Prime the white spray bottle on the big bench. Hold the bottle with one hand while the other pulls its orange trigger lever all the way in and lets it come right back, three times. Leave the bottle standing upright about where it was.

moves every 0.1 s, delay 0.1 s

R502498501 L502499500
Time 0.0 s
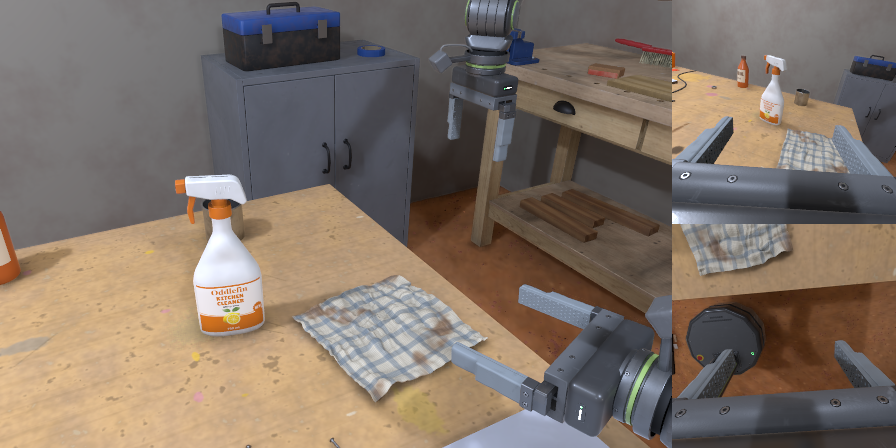C529 R561586477500600500454500589110e597505535 L539588361431507572572494570110e646593345

R498500499499500502500
R492504495499501504500
R482509490498502507500
R472514485496502510500
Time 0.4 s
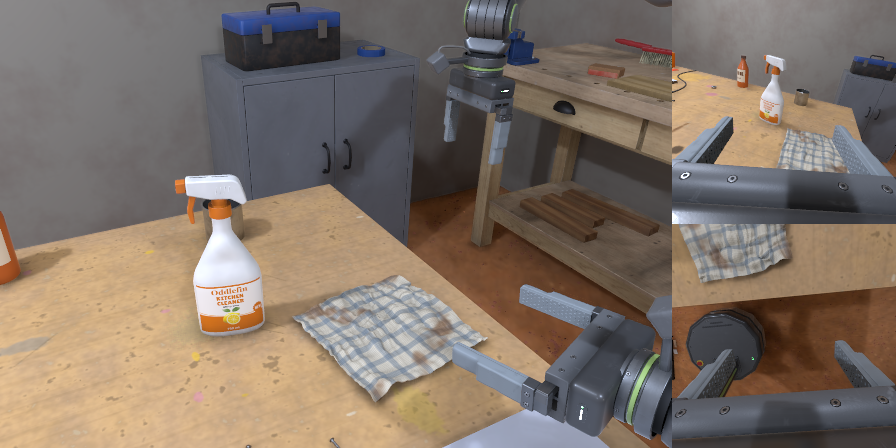C529 R556589475494600498456499590110e598523536 L539588361431507572572494570110e647593345

R465517481495503513500
R460518477495504515500
R458519475495504516500
R457520475494504516500 L501499499
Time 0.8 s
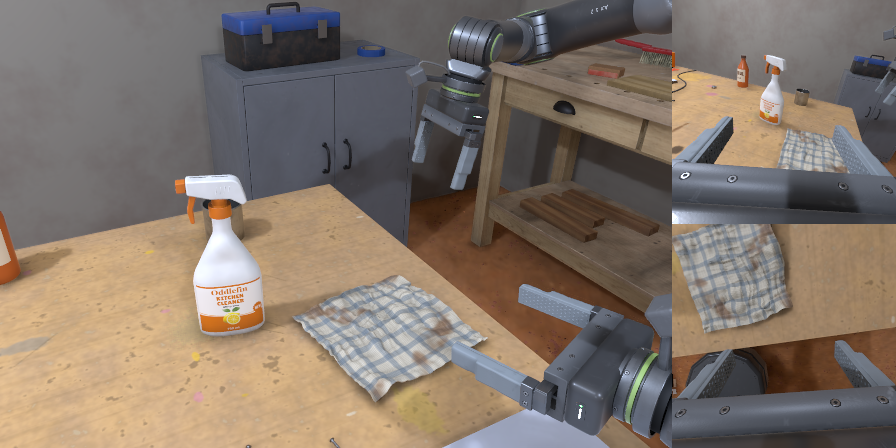C529 R538597466474596492461497592110e598557526 L539588361431507572571494570110e647593345

R457519477494504516500
R457519477494503516500
R457519477494503517500
R457518477494504517500 L502499500
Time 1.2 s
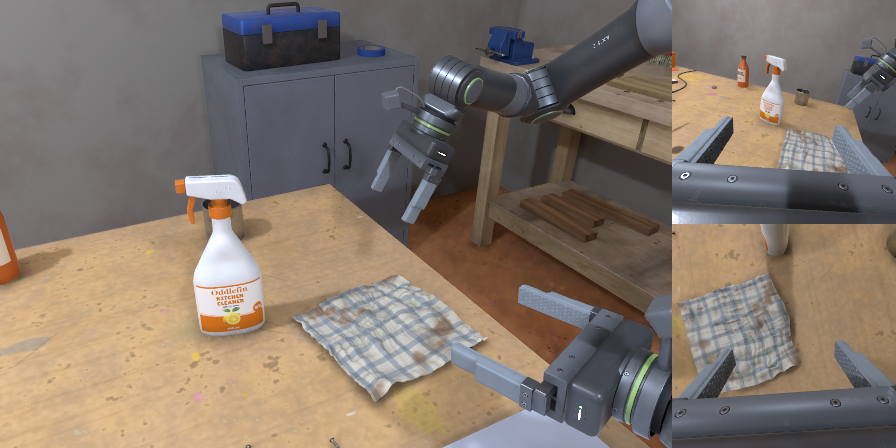C529 R519606455452586485466497594110e599577509 L539588361431507572571494570110e646593345

R457517477494504517500
R457518478495504517500
R457518478495504517500
R457517478494504516500
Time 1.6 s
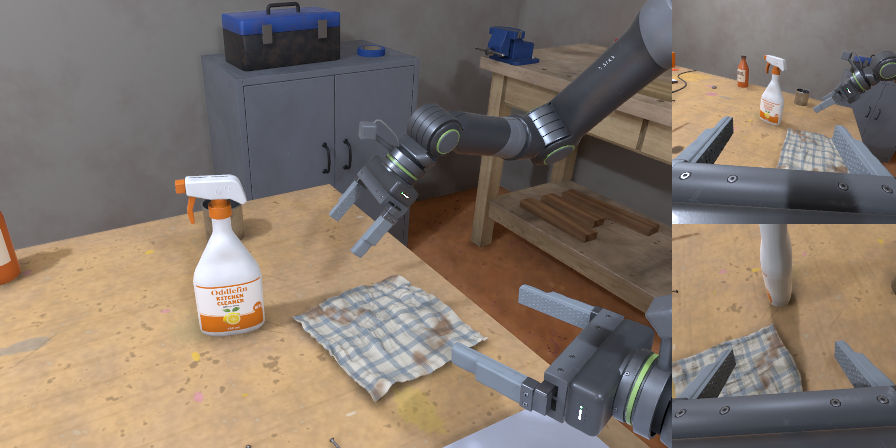C529 R499615446432571483473498596110e599589492 L539588361431507572571494570110e646593345

R460515480494503515500
R465513483495503514500
R473510487496503512500
R482506491497502508500
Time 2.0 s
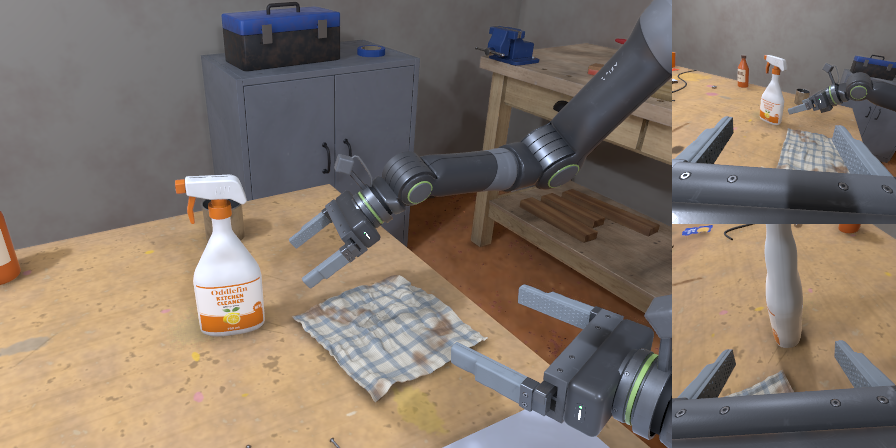C529 R483622438419555481478500597110e595592478 L539588361431507572571494570110e647593345

R491502496499501505500
R498500499
R501499501
hold
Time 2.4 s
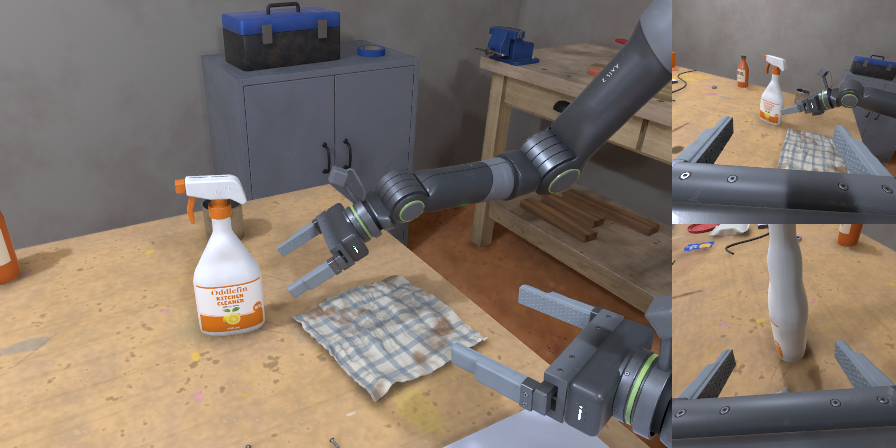C529 R480623436416552482478500598110e594592476 L539588361431507572572494570110e647593345

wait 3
R502498500
hold
R502498500
hold
hold
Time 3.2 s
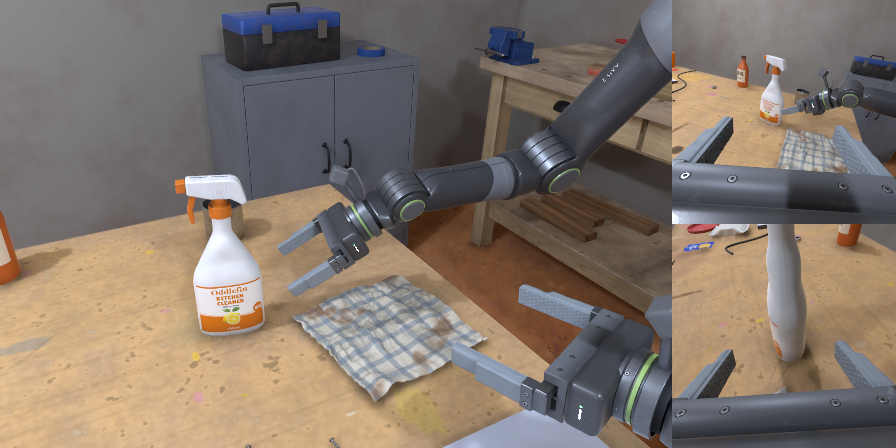C529 R481623437416552482478500598110e594592476 L539588361431507572572494570110e647593345

R495499499
R487501498
R478502496
R472504495
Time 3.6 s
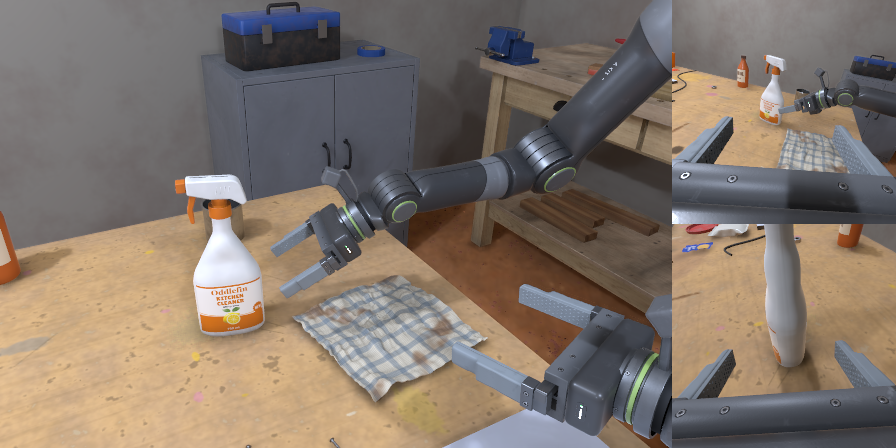C529 R475624436416552482478500598110e589589473 L539588361431507572572494570110e646593345

R468504495500499500500
R467505495500499500472
R471504495
R479503495
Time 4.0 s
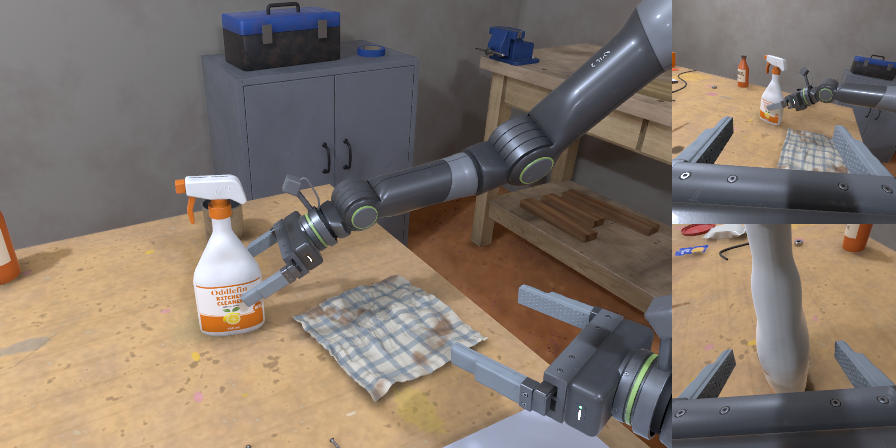C529 R460627434417552481477500597110e575580463 L539588361431507572571494570110e647593345

R485502495
R490501496
R496499498
hold
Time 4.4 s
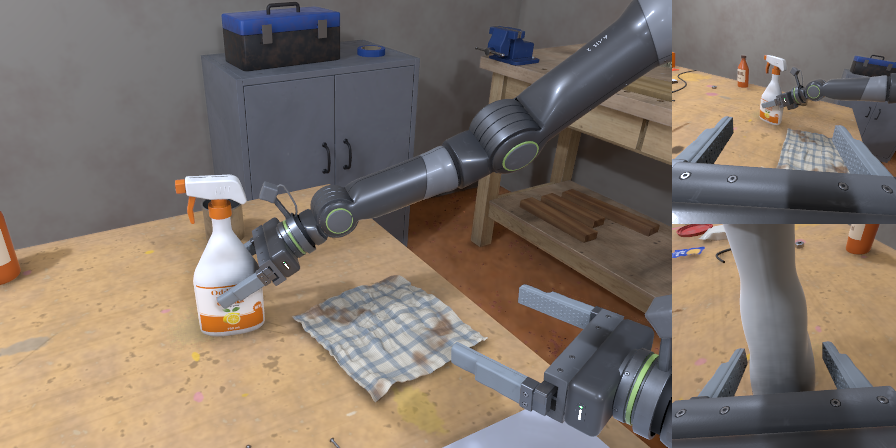C529 R454628433417552481477500597082e567572456 L539588361431507572571494570110e647593345

hold
R504497500500500500471
R504497500
hold
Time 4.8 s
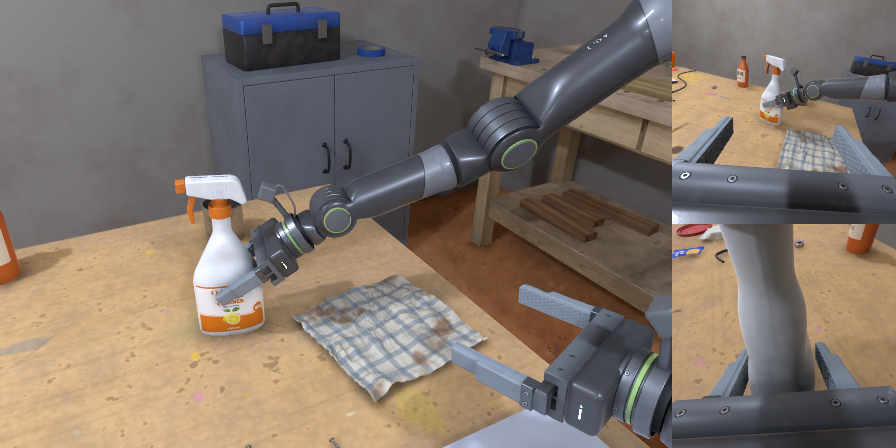C529 R454628433417552480477500597056e567572457 L539588361431507572572494570110e647593345

hold
hold
R503497500500501501496
hold
R503497499500500500500
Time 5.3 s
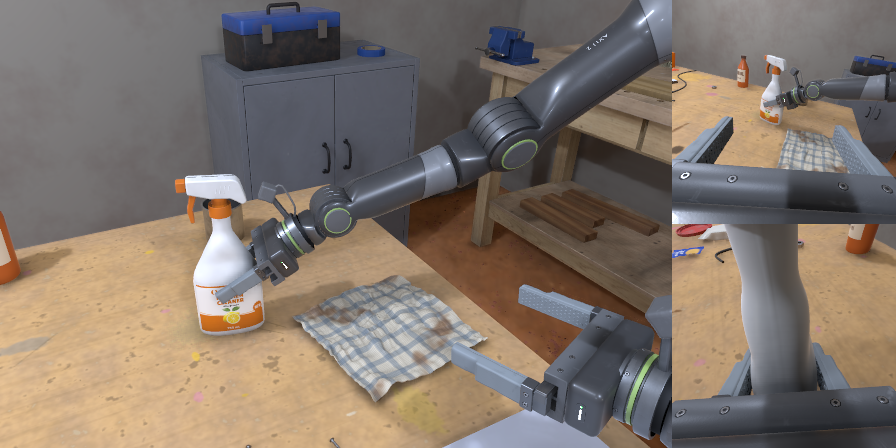C529 R454628433416551481478500598056e567573457 L539588361431507572572494570110e647593345

hold
hold
hold
hold
R505490497 L499498500
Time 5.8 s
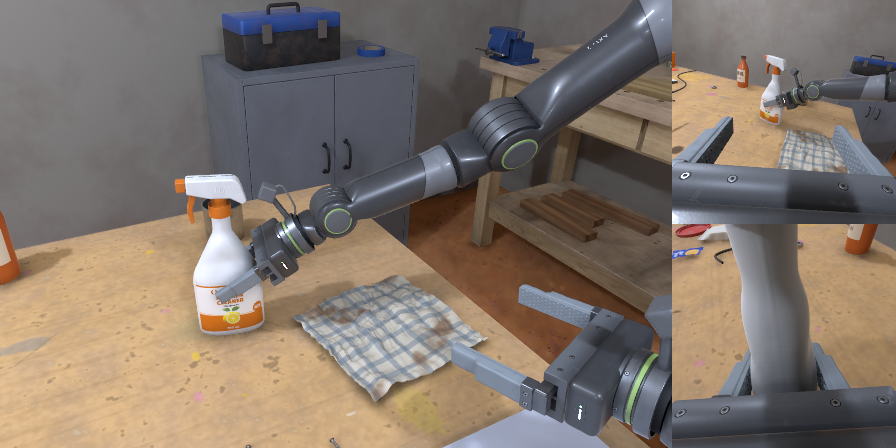C529 R454628433416551481478500598056e567572456 L539588361431507572572494570110e647593345

R508481495500499500500 L497496501499500500500
R512470489500498501500 L495493502498500499500
R519465483500497501500 L493492502498499499500
R527471473499493501500 L490491502497499499500
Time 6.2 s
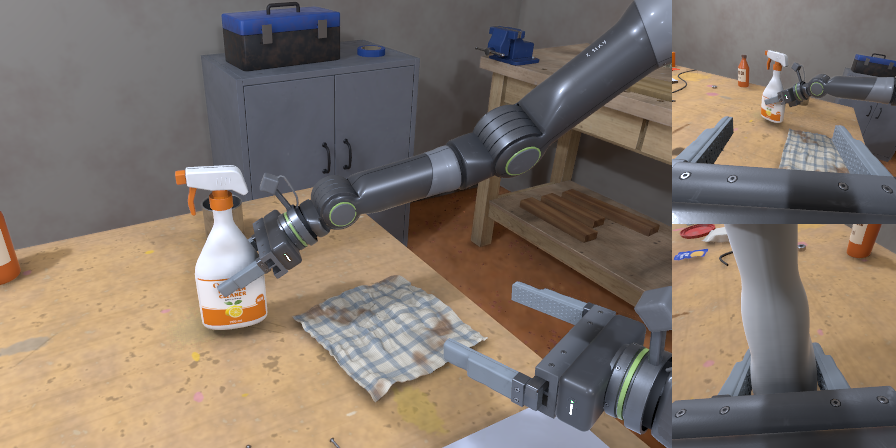C529 R457620430417552480476500597056e574579462 L536587362431509571571495570110e644592345

R533480465499490501500 L487489502497499498500
R537488461500488501500 L484488503496499497500
R538491459500487501500 L482487503495499497500
R538493459499487501500 L481486503495499498500
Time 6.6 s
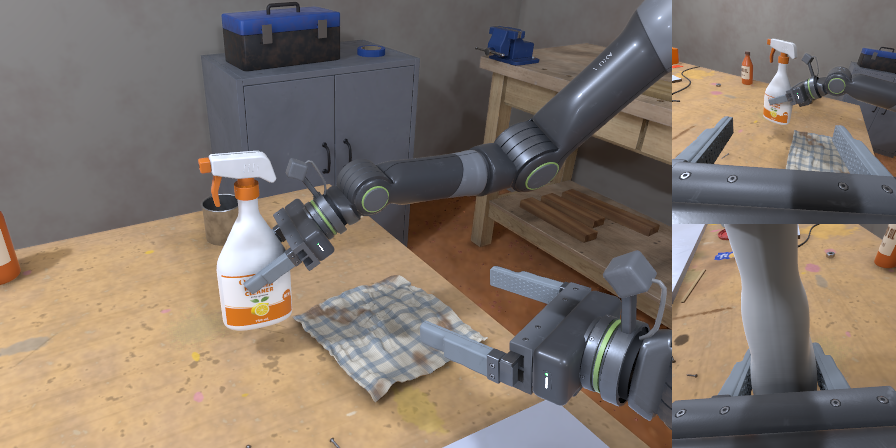C529 R471614415421552468462500592056e583587462 L529582363430516570570496571110e636587345

R539493458499487500500 L482486503496498498500
R539493458500487500500 L485488503496498498500
R539492459500487501500 L487489503497499498500
R539492459499487501500 L490491502497499498500
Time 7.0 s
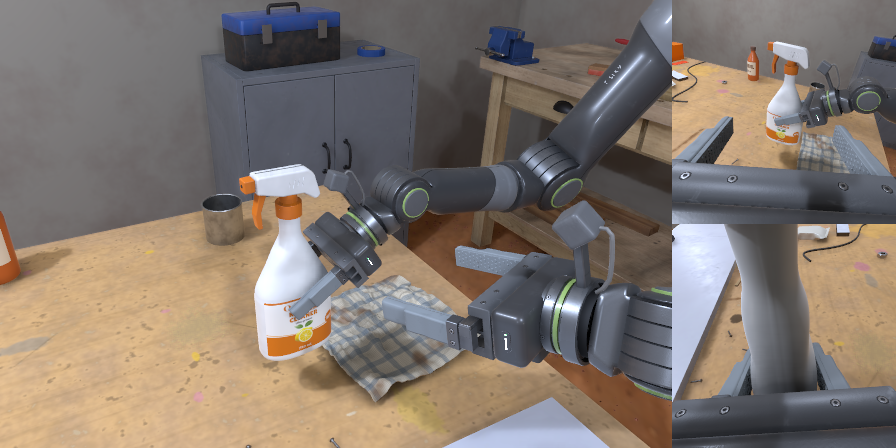C529 R487612397428552453445500584056e592593457 L521577365429522567569499573110e629581344

R539493459499487500500 L492492502
R536493462499488500500 L495494501498500500500
R531494468499490500500 L497496500
R524495476500492501500
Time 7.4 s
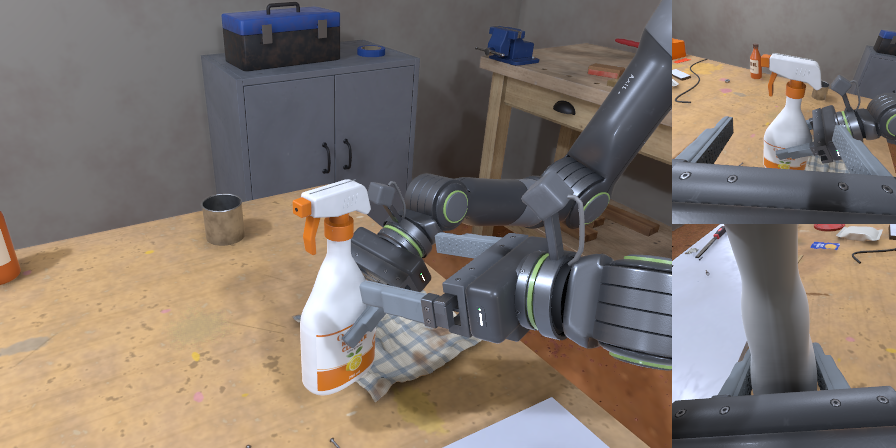C529 R502610380438552441431500573056e599596449 L517575366429525566568500573110e626578344

R516496484500495501500
R509497492499497500500 L502499500500499499500
hold
L502499501500500500500
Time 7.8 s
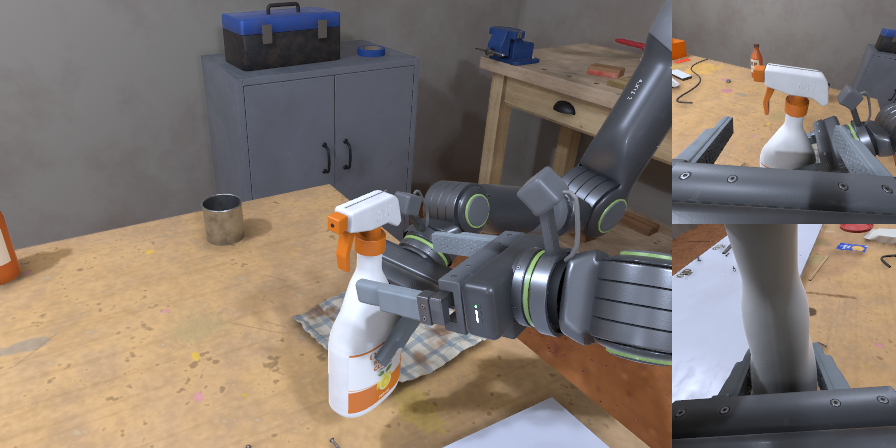C529 R507609374442551437427500568056e600597447 L516574366429526565568500573110e626577344

R501497500
hold
hold
L504498499
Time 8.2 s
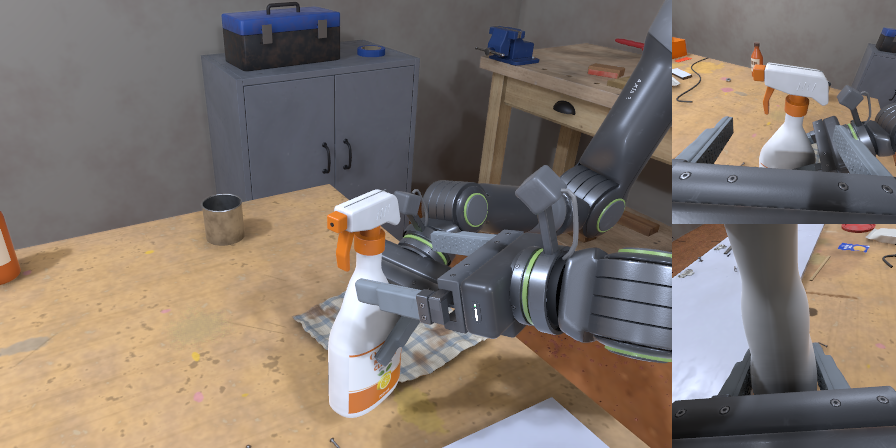C529 R507609375442551437426500568056e600596447 L516574366429526566568500573110e626577344

R503497499 L505497499
hold
R502497499
hold
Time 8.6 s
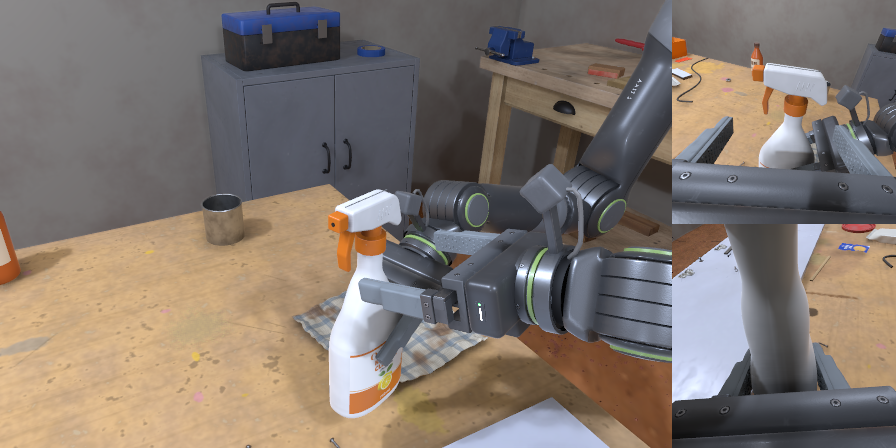C529 R507609374442551437426500568056e600597447 L517574366429526566568500573110e626578344

hold
L498500504500500500472
L493502509
L487504515
